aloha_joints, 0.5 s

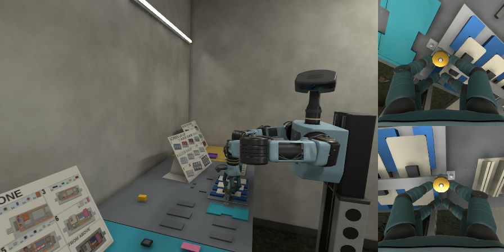R joints 65 59 -72 124 77 -94 158, 388 -198 62, 0 0 -100, -8 -100 0, 27, tips 18 -21 131, 19 22 131, -19 9 128, -19 -7 127. L joints 95 34 -104 114 89 -78 -159, 399 81 61, 0 0 -100, 52 -85 0, 27, tips 19 21 131, 19 -22 132, -19 -10 127, -19 7 127. Torso joints 642. Base. Camera 336 1069 521, 28 -95 -15, -96 -28 2
[1.653, 0.598, -1.810, 1.983, 1.555, -1.366, -2.782, 0.24, 0.019, 0.021, 0.131, 0.019, -0.022, 0.132, -0.019, -0.010, 0.127, -0.019, 0.007, 0.127, 1.130, 1.023, -1.254, 2.170, 1.346, -1.645, 2.750, 0.24, 0.018, -0.021, 0.131, 0.019, 0.022, 0.131, -0.019, 0.009, 0.128, -0.019, -0.007, 0.127, 0.642, 0.000, 0.000, 0.000]

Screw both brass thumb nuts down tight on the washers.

[1.660, 0.544, -1.816, 1.884, 1.583, -1.356, -1.643, 0.33, 0.019, 0.026, 0.131, 0.019, -0.027, 0.132, -0.019, -0.025, 0.131, -0.019, 0.025, 0.131, 1.190, 1.072, -1.310, 2.135, 1.376, -1.603, 1.495, 0.32, 0.018, -0.026, 0.131, 0.019, 0.026, 0.131, -0.019, 0.025, 0.131, -0.019, -0.025, 0.130, 0.642, 0.000, 0.000, 0.000]
